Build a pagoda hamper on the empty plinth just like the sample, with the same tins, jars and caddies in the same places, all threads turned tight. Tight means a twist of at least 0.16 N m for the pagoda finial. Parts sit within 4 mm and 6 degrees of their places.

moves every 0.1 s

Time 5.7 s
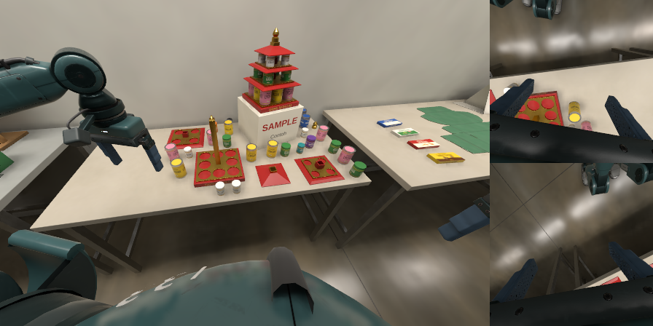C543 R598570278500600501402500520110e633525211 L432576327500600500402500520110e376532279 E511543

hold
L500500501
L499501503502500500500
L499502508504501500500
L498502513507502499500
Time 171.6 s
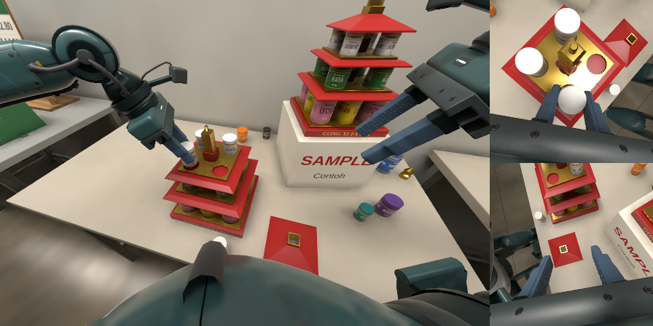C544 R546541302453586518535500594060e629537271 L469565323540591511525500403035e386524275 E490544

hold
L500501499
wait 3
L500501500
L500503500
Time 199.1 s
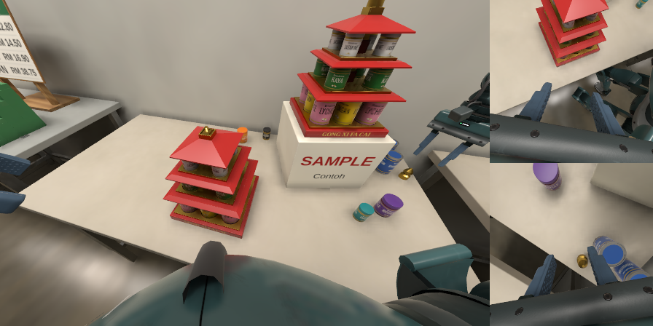C544 R640586343487599492447500585049e628538274 L434541282538587533564501423060e366534222 E490544

R526521527501504498500
R518522521501503498500
R510523514
R504526507
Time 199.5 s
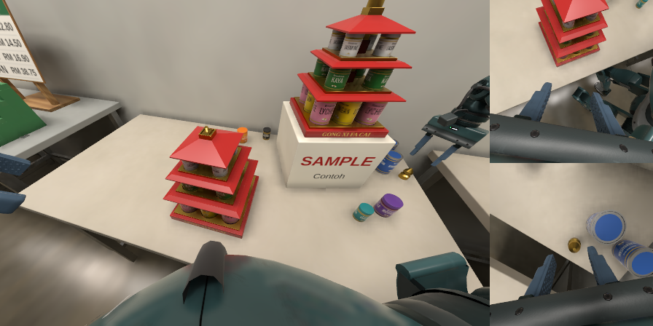C544 R649596351489599493451500587049e622538287 L434541282538587533564501423060e366534222 E490544

R501524503
R500518501
R499509501
R499504501
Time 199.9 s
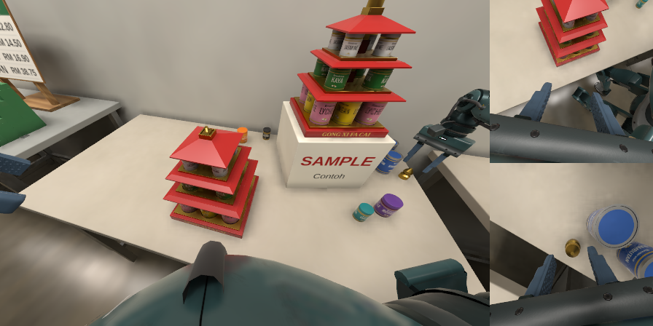C544 R649603351489599493451500587049e621541288 L434541282538587533564501423060e366534222 E490544

hold
hold
hold
R500507500
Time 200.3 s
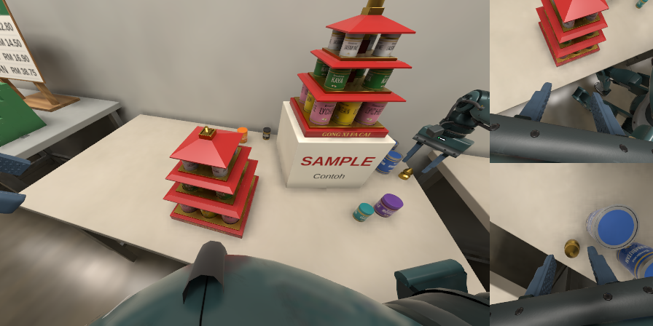C544 R649604351489599494451500587049e621541288 L434541282538587533564501423060e366534222 E490544

R500516500
R500523500
R500524500
R500521500
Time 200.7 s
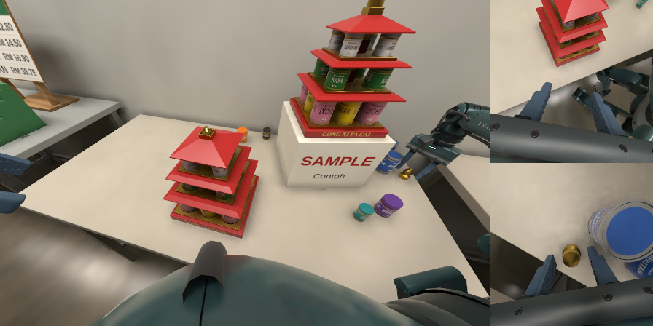C544 R649613351489599493451500587049e620544289 L434541282538587533564501423060e366534222 E490544

R500516500500500500469
R500510500
R500505500
hold
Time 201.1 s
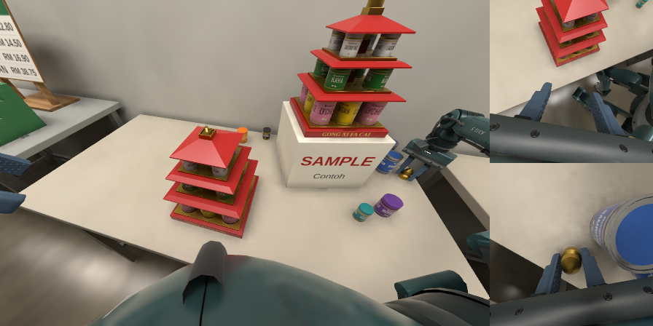C544 R649617351489599493451500587029e619546291 L434541282538587533564501423060e366534222 E490544

hold
hold
R500493499
R498486498
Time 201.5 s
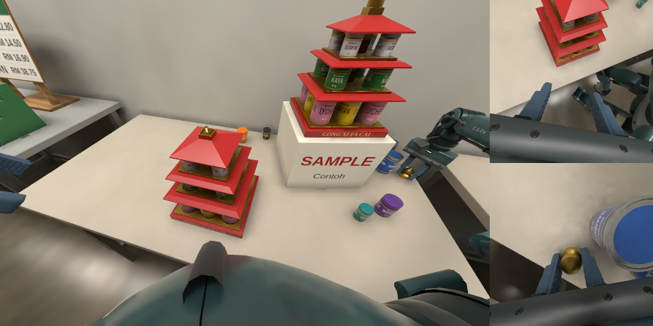C544 R649615351489599494451500587029e620546290 L434541282538587533564501423060e366534222 E490544

R494483492
R488483485
R481483477
R474481471
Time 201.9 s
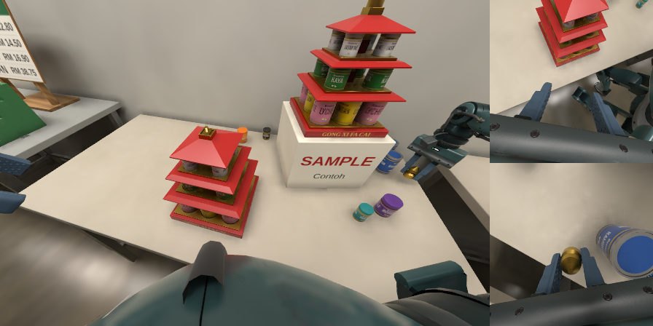C544 R643608344489599494451500587029e626542279 L434541282538587533564501423060e366534222 E490544

R468479466
R464477464
R462478464
R460478464e505506464
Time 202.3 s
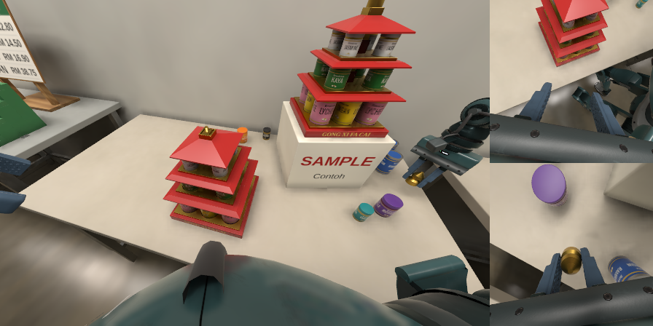C544 R628599330489599494451500587029e633542259 L434541282538587533564501423060e366534222 E490544

R460478466e503508469
R458478467e502508474
R456478469e501506480
R456479471
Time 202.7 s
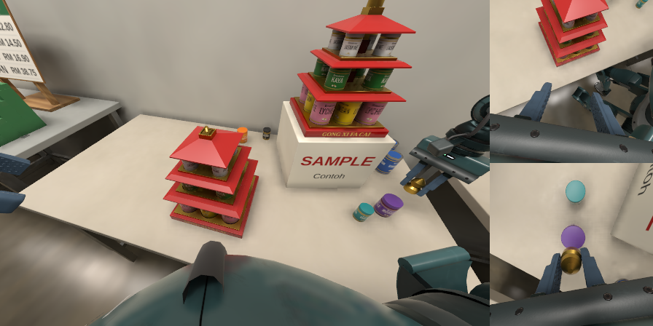C544 R610589316489599495451499587029e634545248 L434541282538587533564501423060e366534222 E490544

R455479474
R453478476
R452478478
R451478480
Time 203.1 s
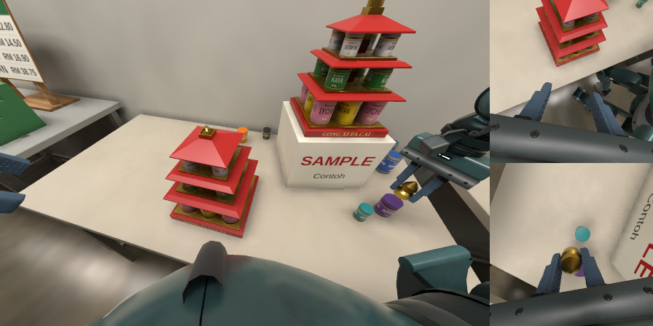C544 R590580307489599495451499587029e634545247 L434541282538587533564501423060e366534222 E490544

R449478483
R448478486
R448478490
R447478493
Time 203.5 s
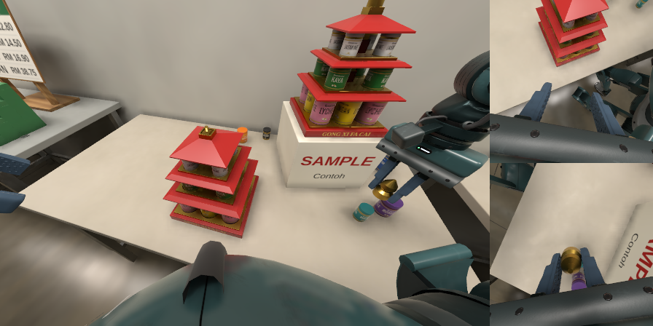C544 R569571301488599495451499587029e633541259 L434541282538587533564501423060e366534222 E490544

R446478496
R445478499e478472556
R446479502e472468554
R446479505e467468551
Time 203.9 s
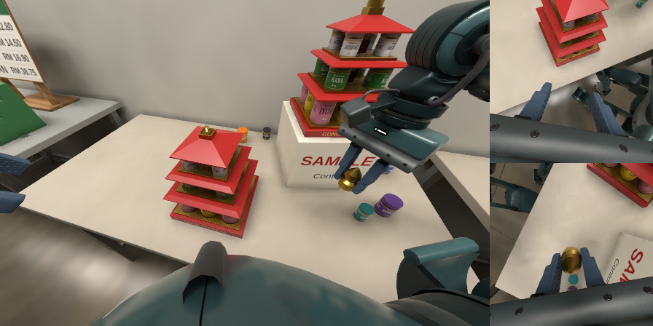C544 R546562301488599494451499587029e624530281 L434541282538587533564501423060e366534222 E490544

R446480508e460469548
R446480511
R447481514
R447482516
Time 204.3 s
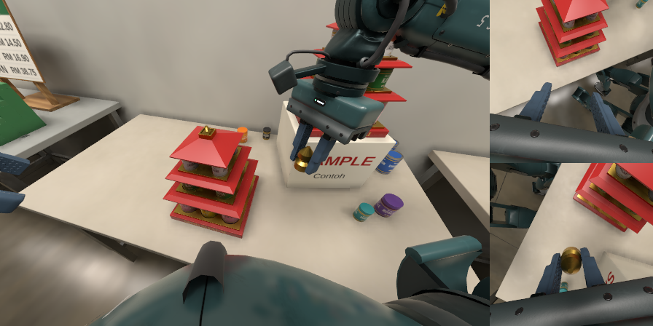C544 R524554306488599493451500587029e606518300 L434541282538587533564501423060e366534222 E490544

R449483519
R450484521e452482522
R451485523e452483517
R451486525
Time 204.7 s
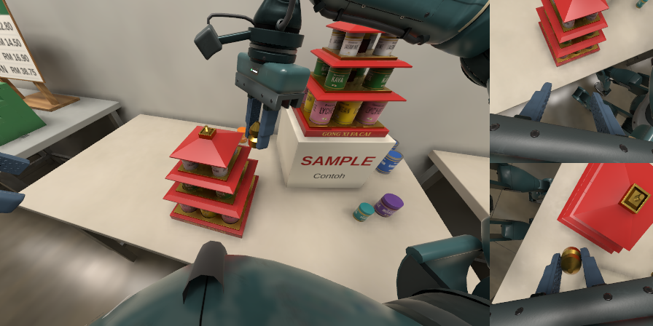C544 R503547315488599493451500587029e585510310 L434541282538587533564501423060e366534222 E490544

R452487527
R454489527
R460492526
R467495523
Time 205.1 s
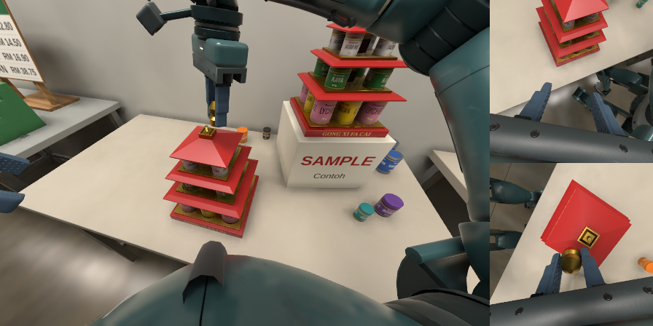C544 R485543326488599493451500587029e565507315 L434541282538587533564501423060e366534222 E490544

R476501518
R485506512
R493510506
R498511502
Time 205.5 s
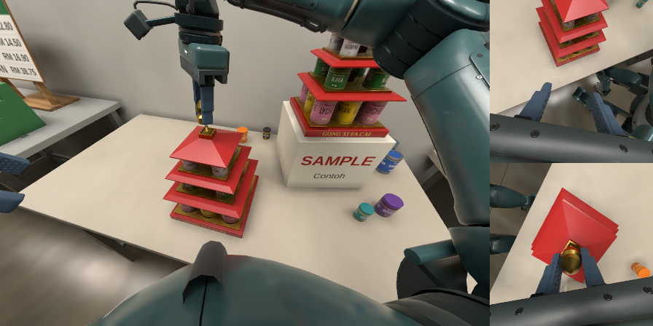C544 R479546330488599494451499587029e557508316 L434541282538587533564501423060e366534222 E490544

hold
R501502500
hold
hold
R500500501
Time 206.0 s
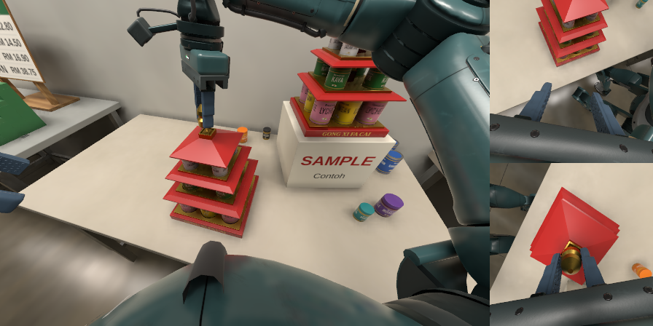C544 R479547330487599494451499587029e558509316 L434541282538587533564501423060e366534222 E490544

R500501501
R500503500
R500503500
R500504500
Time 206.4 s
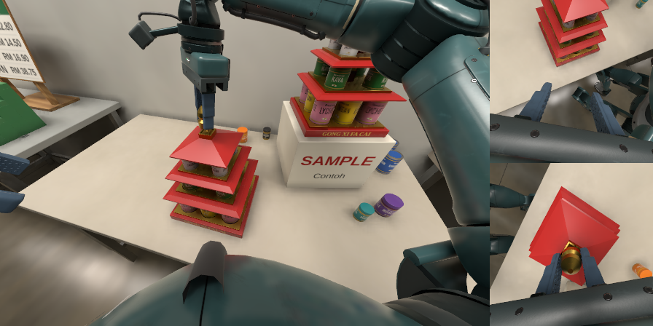C544 R479548330487599494451499587029e558510316 L434541282538587533564501423060e366534222 E490544

R500504500
R500505500
R500505500
hold
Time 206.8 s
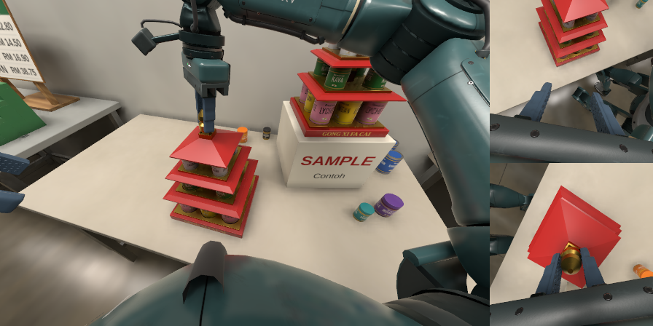C544 R479550330487599494451499587029e558511317 L434541282538587533564501423060e366534222 E490544

hold
R500502500500500500513
hold
hold
hold
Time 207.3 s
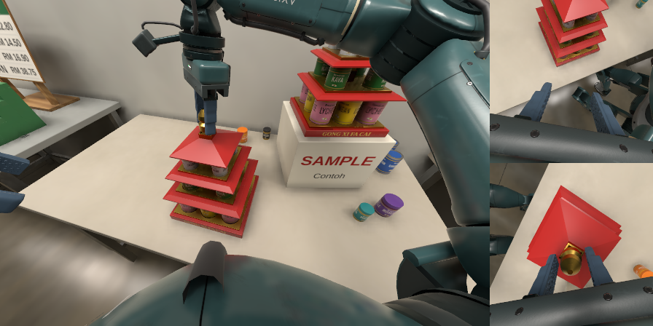C544 R479551330487599494451499587042e558511317 L434541282538587533564501423060e366534222 E490544

R500500500501500499500
R501500500504500493500
R501501500507498488500
R500501500506487491500e485491496
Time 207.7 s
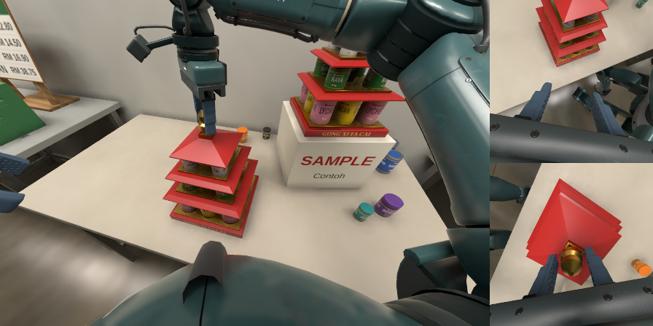C544 R479551330496600499450499587042e554508316 L434541282538587533564501423060e366534222 E490544

R500500500502474497500
R501500501500460500500
R500501501500451500500
R500500500500446500500
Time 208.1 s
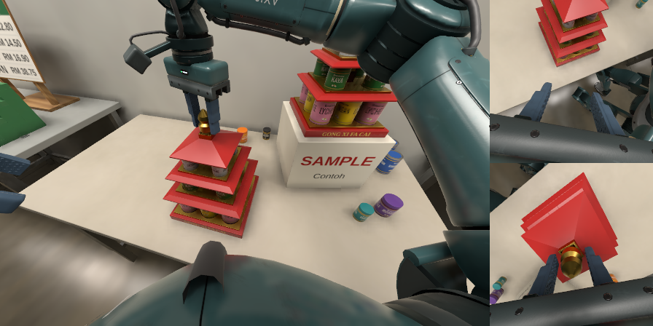C544 R479551330499600500413499550042e553510317 L434541282538587533564501423060e366534222 E490544

R500500500500445500500
R500500500500446500500e499506502
R500500500500447500500
R500500500500455500500e500499500
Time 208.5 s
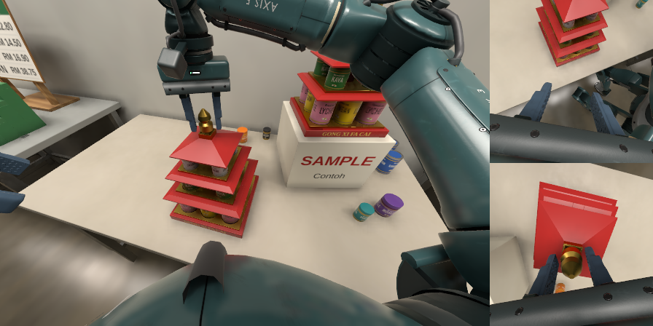C544 R479551330499600500403499474042e552514318 L434541282538587533564501423060e366534222 E490544

R500500500500465500500e500494498
R500500500500479500500
hold
R500500500
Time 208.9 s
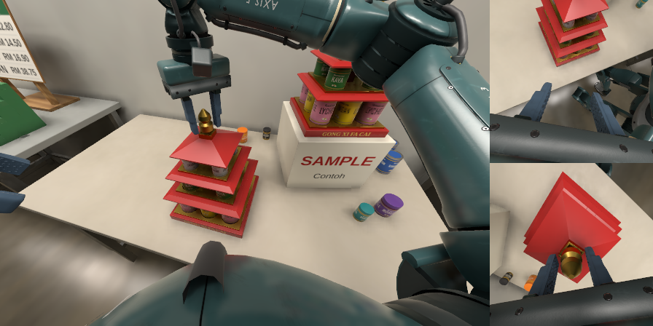C544 R479551330499600500418499443042e552512317 L434541282538587533564501423060e366534222 E490544

hold
R500500500500500500474
hold
hold
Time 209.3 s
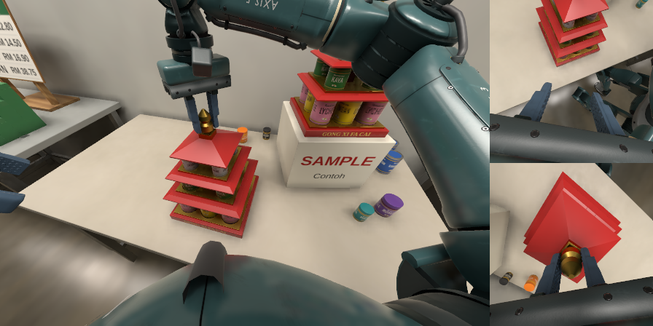C544 R479551330499600500418499443030e552512317 L434541282538587533564501423060e366534222 E490544

hold
R500500500500503500500
R500501500500514500500
R500501500500527500500
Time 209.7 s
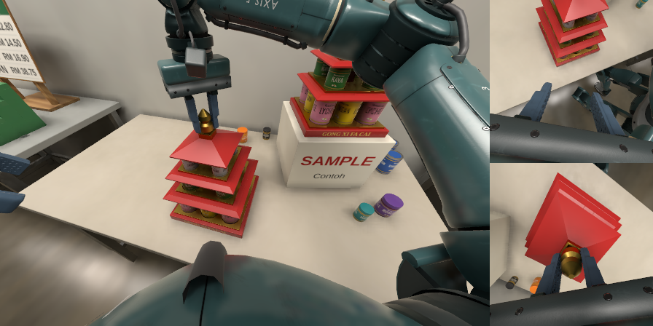C544 R479551330499600500411499455029e552512317 L434541282538587533564501423060e366534222 E490544

R500501500500540500500
R500501500500550500500
R500501500500554500500e501488495
R500501500500555500500
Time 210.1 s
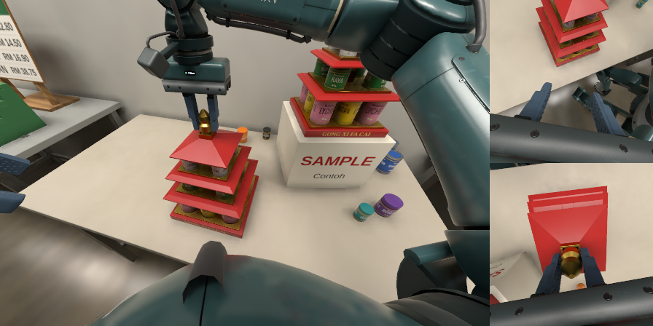C544 R479551330499600500403499524029e553509316 L434541282538587533564501423060e366534222 E490544

R500501500500555500500
R500501500500556500500
R500501500500556500500
R500501500500555500500e499488493
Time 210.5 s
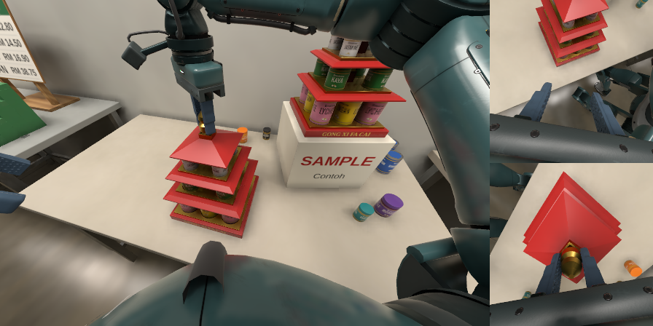C544 R479551330499600501450499587029e553505314 L434541282538587533564501423060e366534222 E490544

R500501500500555500500
R500501500500555500500
R500501500500555500500
R500501500500555500500e498487492
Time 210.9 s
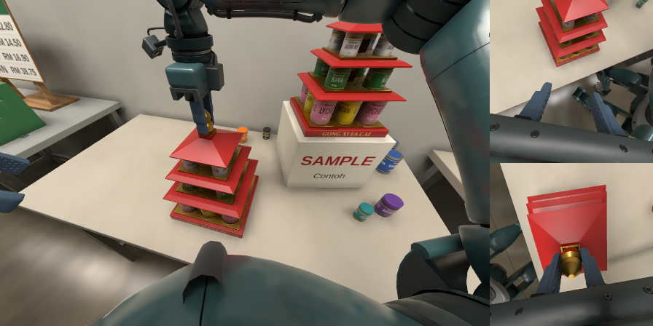C544 R479551330499600501528499596029e553500311 L434541282538587533564501423060e366534222 E490544

R500501500500556500500
R500501500500555500500
R500501500500555500500e496487490
R500501500500555500500
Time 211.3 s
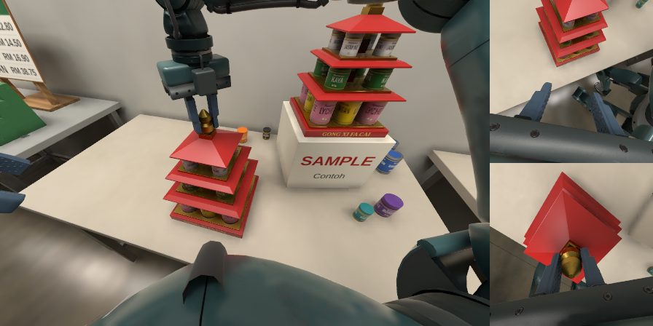C544 R479551330499600501588500547029e551494307 L434541282538587533564501423060e366534222 E490544

R500501500500556500500
R500501500500556500500
R500501500500555500500e494486487
R500501500500555500500
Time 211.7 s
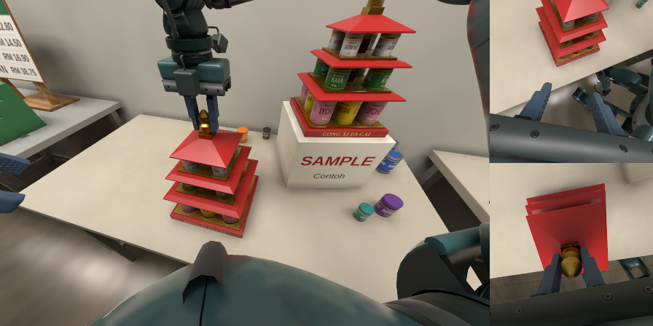C544 R479551330500600501595501469029e549489302 L434541282538587533564501423060e366534222 E490544

R500501500500555500500
R500501500500555500500
R500501500500556500500
R500501500500554500500
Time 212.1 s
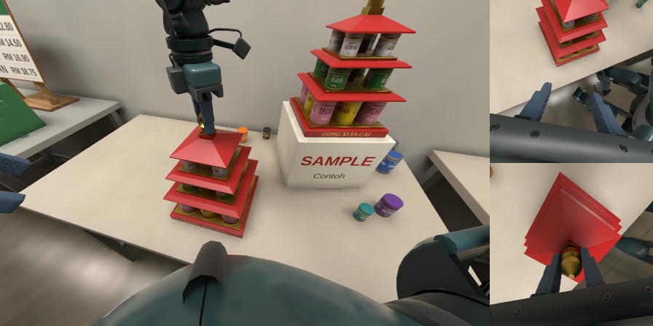C544 R479551330499600500544501410029e546484297 L434541282538587533564501423060e366534222 E490544

R500501500500547500500e490490485
R500501500500536500500
R500501500500521500500
hold
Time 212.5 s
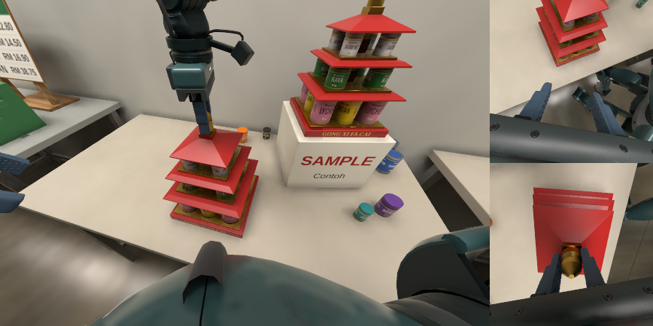C544 R479551330499600500502500400029e543481292 L434541282538587533564501423060e366534222 E490544

hold
hold
R500501500500499500513
hold
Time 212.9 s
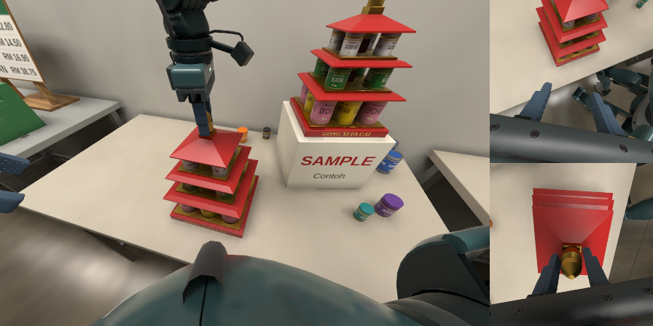C544 R479552330500600500502500400040e543480292 L434541282538587533564501423060e366534222 E490544

hold
hold
R500500500500493500500
R500499500500480500500
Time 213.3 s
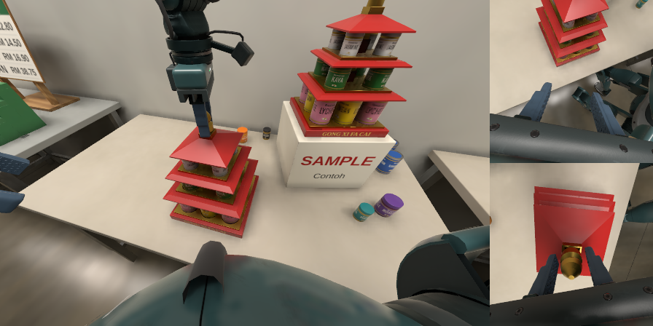C544 R479552330500600500510501400042e543481292 L434541282538587533564501423060e366534222 E490544

R500499500500466500500
R500499500500454500500
R500499500500447500500
R500499500500446500500
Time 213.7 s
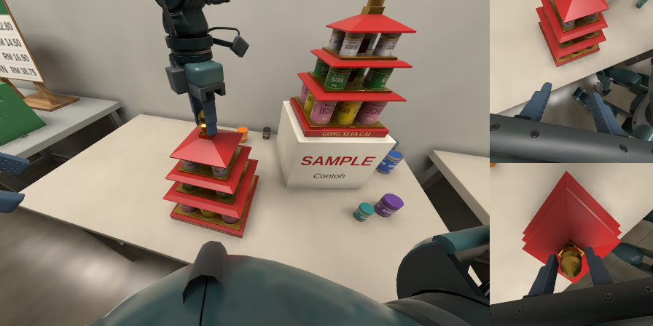C544 R479551330500600500570501428042e547485298 L434541282538587533564501423060e366534222 E490544

R500500500500445500500e508511513
R500500500500445500500
R500500500500445500500
R500500500500444500500
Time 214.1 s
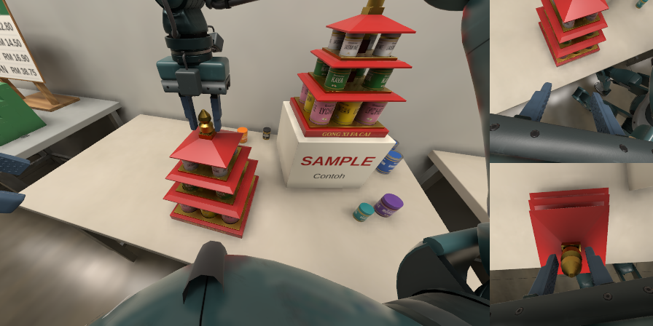C544 R479551330500600501600500500042e550490303 L434541282538587533564501423060e366534222 E490544

R500500500500445500500e505512510
R500500500500445500500
R500500500500445500500
R500501500500445500500
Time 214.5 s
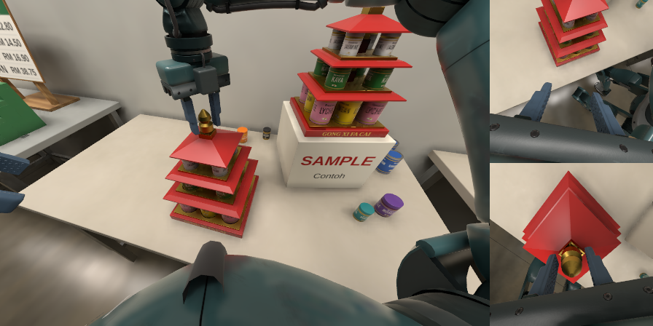C544 R479551330500600501570500572042e552495308 L434541282538587533564501423060e366534222 E490544

R500501500500445500500e503511508
R500500500500445500500
R500500500500445500500
R500500500499444500500
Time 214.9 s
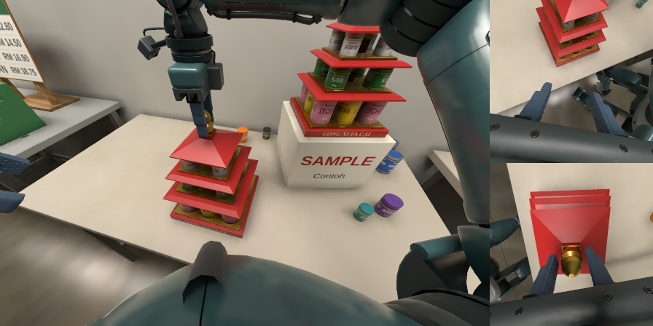C544 R479551330499600501497499600042e553500311 L434541282538587533564501423060e366534222 E490544

R500500500499444500500e501510506
R500500501500445500500
R500500500500445500500
R500500500500445500500
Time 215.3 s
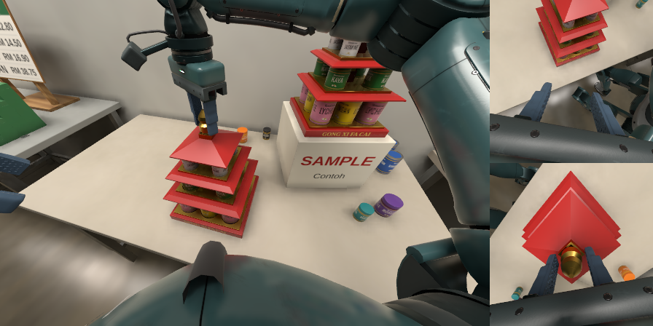C544 R479551330499600500426499567042e553505314 L434541282538587533564501423060e366534222 E490544

R500500500500445500500
R500501500500445500500e500509504
R500500500500445500500
R500500500500444500500
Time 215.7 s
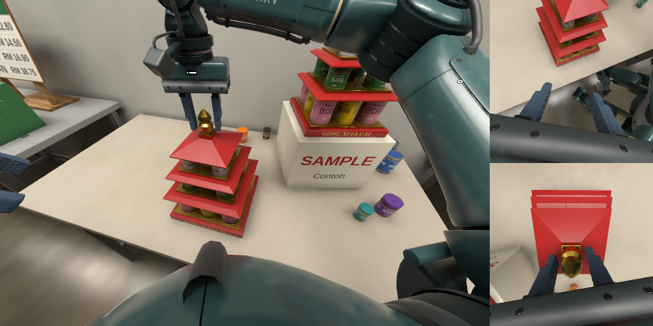C544 R479551330499600500400499493042e553510316 L434541282538587533564501423060e366534222 E490544

R500500500500450500500
R500501500500458500500
R500500500500471500500
hold
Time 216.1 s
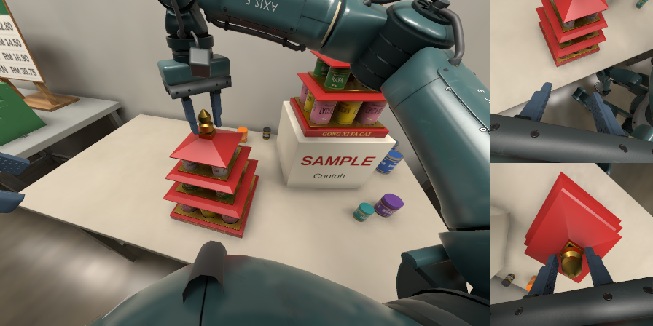C544 R479551330499600500417499444042e552513318 L434541282538587533564501423060e366534222 E490544

R500500500500497500500
hold
hold
R500500500500500500474
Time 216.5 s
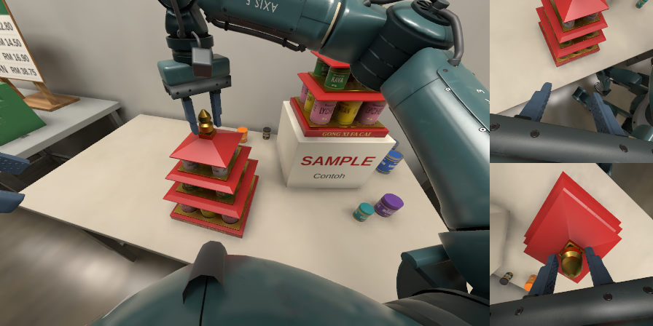C544 R479551330499600500417499444042e552513318 L434541282538587533564501423060e366534222 E490544

hold
hold
hold
hold
hold
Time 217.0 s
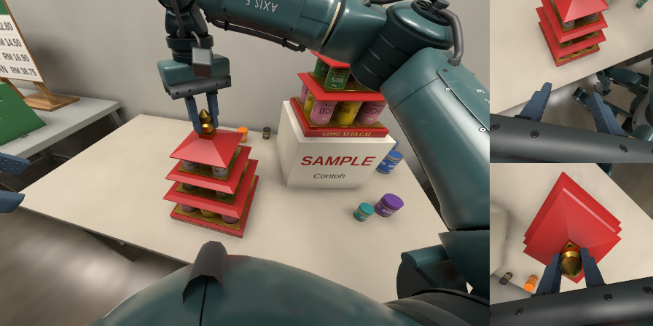C544 R479551330499600500418499443029e552513318 L434541282538587533564501423060e366534222 E490544

R500500500500508500500
R500500500500521500500e501492497
R500500500500534500500
R500500500500546500500
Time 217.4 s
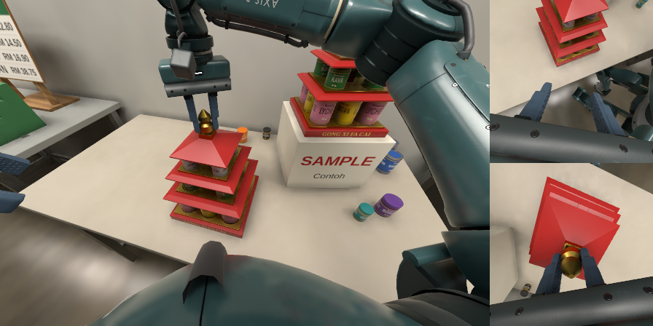C544 R479551330499600500403499475029e552511317 L434541282538587533564501423060e366534222 E490544

R500500500500553500500
R500500500500555500500
R500500500500555500500
R500500500500556500500
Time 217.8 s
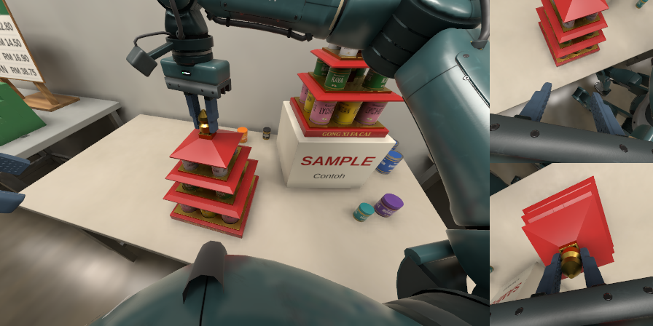C544 R479551330499600501415499552029e553508316 L434541282538587533564501423060e366534222 E490544

R500500500500556500500e500487494
R500500500500555500500
R500500500500555500500
R500500500500556500500
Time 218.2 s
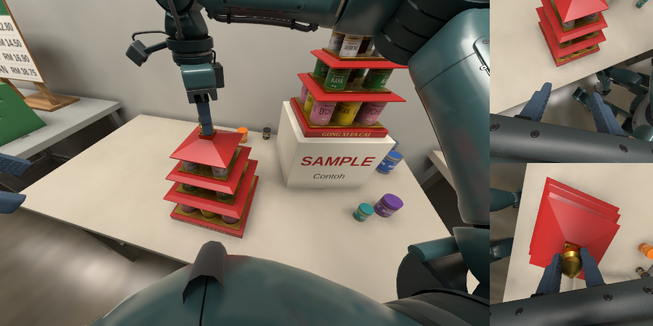C544 R479552330499600501478499597029e553503313 L434541282538587533564501423060e366534222 E490544

R500500500500556500500e498487492
R500500500500555500500
R500500500500555500500
R500500500500555500500
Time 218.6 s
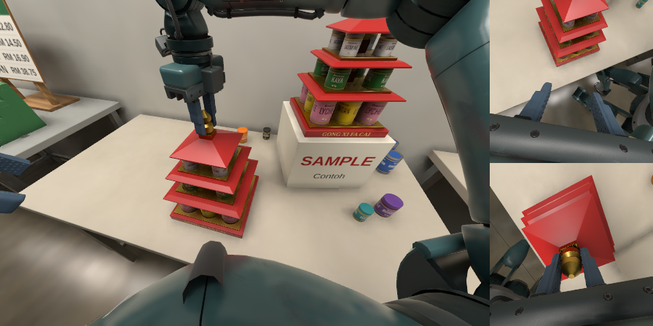C544 R479552330499600501554500584029e552498310 L434541282538587533564501423060e366534222 E490544

R500500500500556500500e497486490
R500500500500556500500
R500500500500556500500
R500500500500556500500
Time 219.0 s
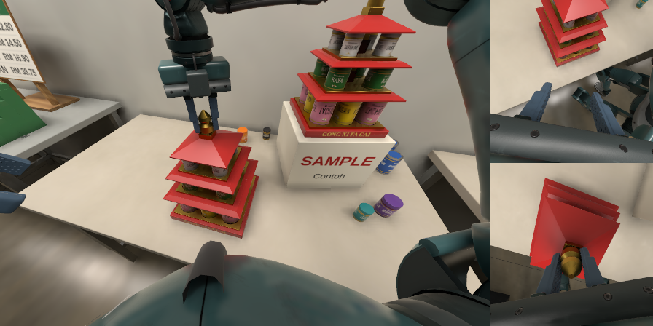C544 R479552330499600501598500519029e551493306 L434541282538587533564501423060e366534222 E490544

R500500500500555500500
R500500500500555500500e494486486
R500500500500555500500
R501500500500556500500
